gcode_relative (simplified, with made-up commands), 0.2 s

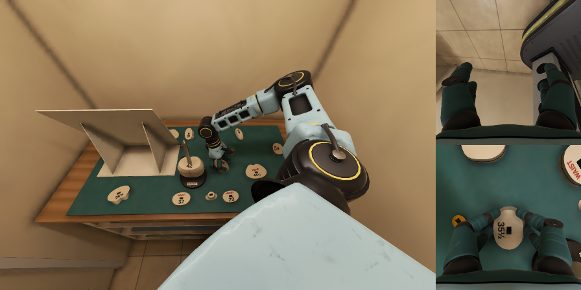R 343 -338 886, -33 -9 -94, -27 96 0, 23, tips 19 -20 129, 19 19 129, -19 34 131, -19 -34 131. L -79 289 505, -42 -12 -90, 62 -76 -19, 112, tips 19 66 131, 19 -66 131, -19 -66 131, -19 66 131. Base. Head -46 50. Camera 105 -55 1479, 44 -46 -77, -72 -70 0

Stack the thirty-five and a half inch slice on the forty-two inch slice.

T1 G91 G1 X5.9 Y-1.1 Z-0.1 A0.0 B0.1 C-5.9 S22.8
